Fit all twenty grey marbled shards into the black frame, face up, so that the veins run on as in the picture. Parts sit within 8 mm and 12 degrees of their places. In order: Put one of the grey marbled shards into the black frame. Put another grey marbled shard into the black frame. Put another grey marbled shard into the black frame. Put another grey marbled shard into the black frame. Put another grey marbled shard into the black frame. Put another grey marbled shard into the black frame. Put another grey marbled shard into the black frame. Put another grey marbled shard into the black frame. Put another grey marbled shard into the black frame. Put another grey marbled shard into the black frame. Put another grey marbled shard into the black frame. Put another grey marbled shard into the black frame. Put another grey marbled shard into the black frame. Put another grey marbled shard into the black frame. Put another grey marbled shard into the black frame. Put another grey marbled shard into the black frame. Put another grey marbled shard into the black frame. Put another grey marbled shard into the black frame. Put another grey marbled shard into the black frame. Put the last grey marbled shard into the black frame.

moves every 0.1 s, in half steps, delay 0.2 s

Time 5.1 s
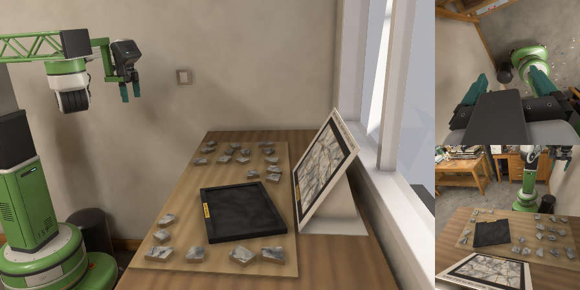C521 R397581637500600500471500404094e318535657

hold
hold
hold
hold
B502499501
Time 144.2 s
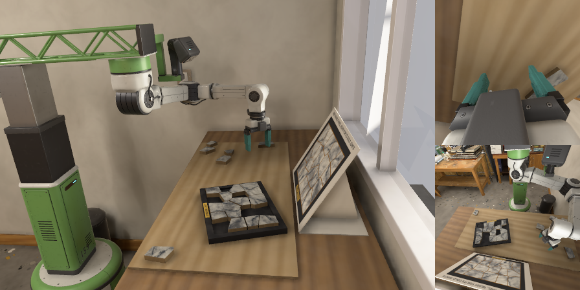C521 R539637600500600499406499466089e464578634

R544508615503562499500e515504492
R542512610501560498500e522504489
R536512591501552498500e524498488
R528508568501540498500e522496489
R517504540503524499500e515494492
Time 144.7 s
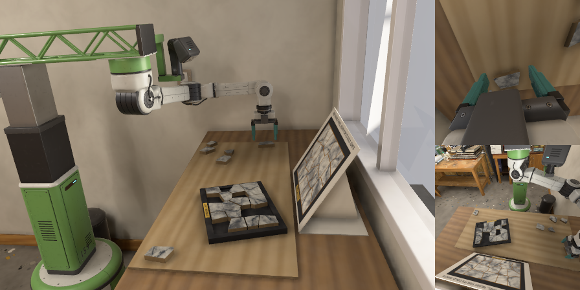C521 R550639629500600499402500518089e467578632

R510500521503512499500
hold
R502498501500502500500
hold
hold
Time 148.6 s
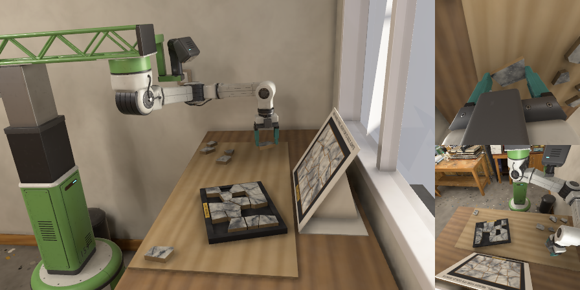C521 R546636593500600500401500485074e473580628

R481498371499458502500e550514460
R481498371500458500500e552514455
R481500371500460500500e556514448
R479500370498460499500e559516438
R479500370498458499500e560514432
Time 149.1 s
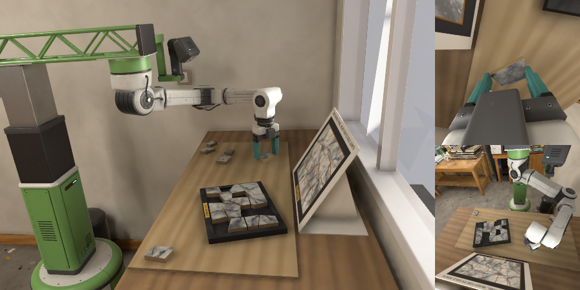C521 R541636559500600501413500450074e486583617

R479498370500458500500e562510424
R481498371499458502500
R481498371500458500500
R481500371500458500500
R479502370498460499500e547506400
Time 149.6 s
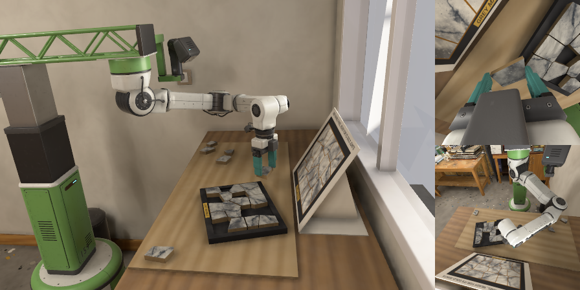C521 R536636526500600500437500422074e502587596

R480504373498460499500
R480506377498460499500
R483508390500464500500
R487506412500472500500
R491502439498480499500e510498446
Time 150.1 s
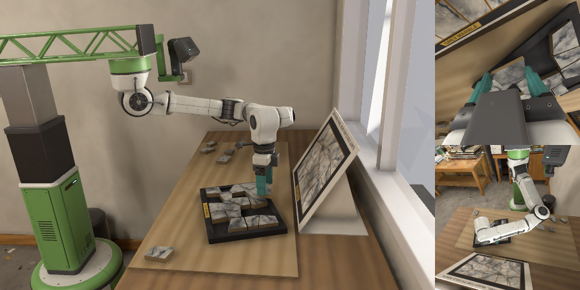C521 R531637493500600500469500405074e512589569

R495500466498490499500
R498498486500496500500
hold
hold
hold
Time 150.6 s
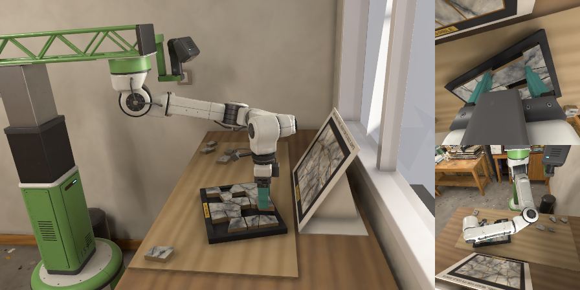C521 R530638481500600500481500402074e513589561

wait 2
R497504501498500499500
R497508501
R498512499
R498514499500498500500
R498516499
R499516502
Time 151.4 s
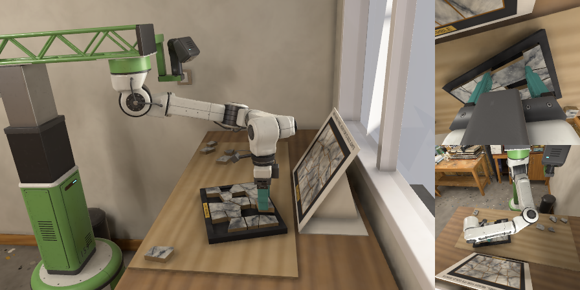C521 R530640481500600500481500402074e513591562

R500514500
R500512500
hold
R500502500
R500500500
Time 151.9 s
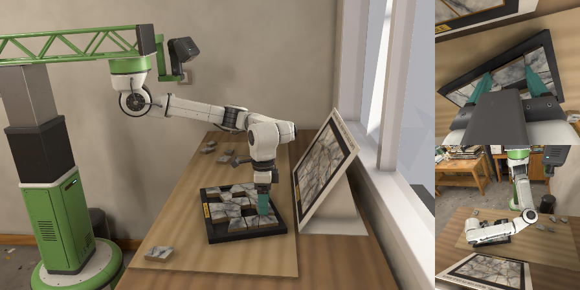C521 R529643481500600500482500402074e512593562

hold
hold
hold
R500500500500500500510
R500500500500500500507
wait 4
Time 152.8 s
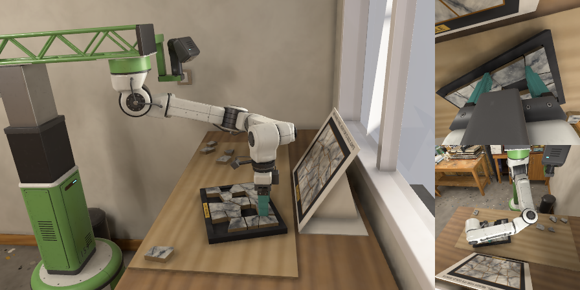C521 R530644481500600500482500402083e512593562

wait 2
R499488502
R499476502
R499472506
R496474516
R492480546500496500500
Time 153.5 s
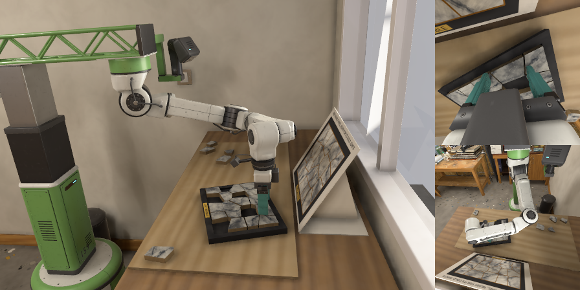C521 R529641481500600499481500402081e512591562

R486486576500492500500e487498574
R483494604500490500500e477492601
R481496616500488500500e470478615
R479498624502488501500e458482620
R478500626501488503500e445498616
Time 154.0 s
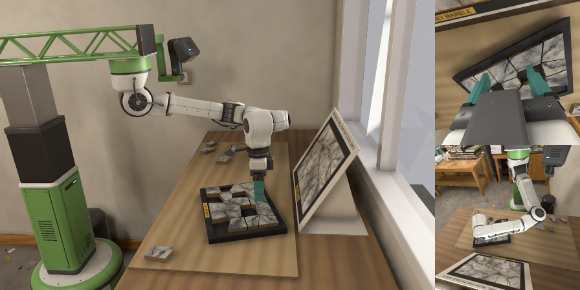C521 R526637499501600499487499401081e508589582

R478500626501488503500e434506610
R479500624500488500500e426506604
R479500624500488500500e419502600
R479500624502488501500e413500595
R479498624502488501500e408494587
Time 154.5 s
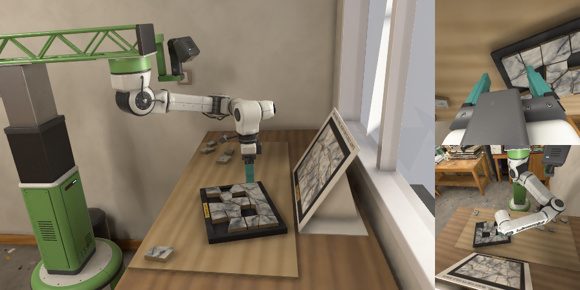C521 R521637531501600499498499400081e490589611

R479498624502488501500
R478500626502488501500
R479500624500490500500
R479500624500488500500e391492554
R481500625502488501500e395486547
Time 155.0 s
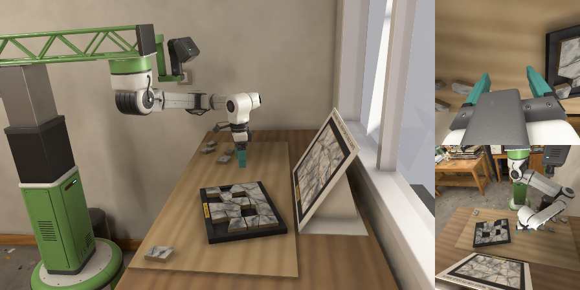C521 R515637564500600500509500400081e463589631

R481502625502488501500e400486536
R480506622500488500500e406492526
R479508620500488500500e411494519
R480510613502490501500e426492513
R483510595502492501500
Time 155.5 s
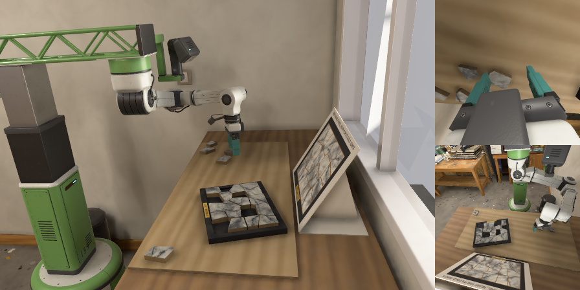C521 R510638596500600499519499402081e437587640

R487506572500492500500
R492504546
R497500523
hold
R499498502
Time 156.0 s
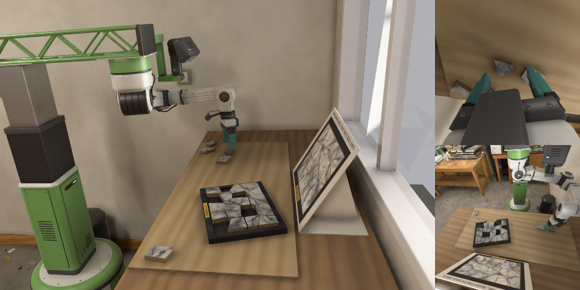C521 R506640615500600499525499403081e427586641

hold
R500500500
hold
hold
hold
R500500500500500500475
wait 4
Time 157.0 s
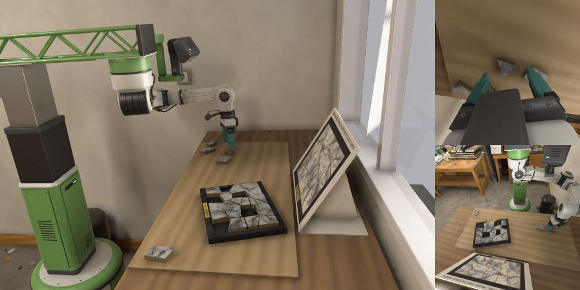C521 R506640616500600500525500403079e427586641

hold
hold
hold
R498504499
R499512497502498501500
R499522497
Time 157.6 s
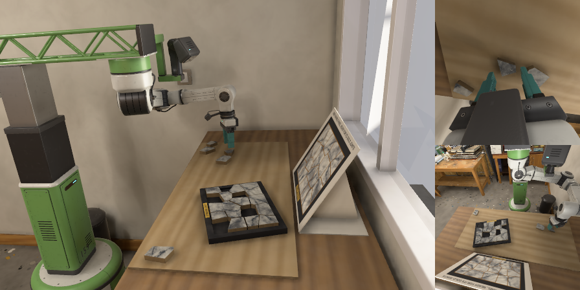C521 R506640616500600500525500403056e427586641

R501528498
R500528500
R500526500
R500518500
R500510500
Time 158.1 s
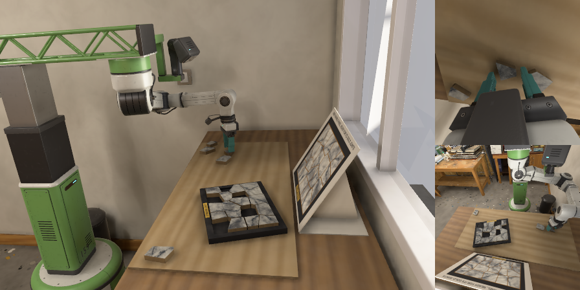C521 R506646615500600500526500403056e427590640

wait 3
R498500499500500500460
R498500499500500500460
R500498500500500500460
hold
hold
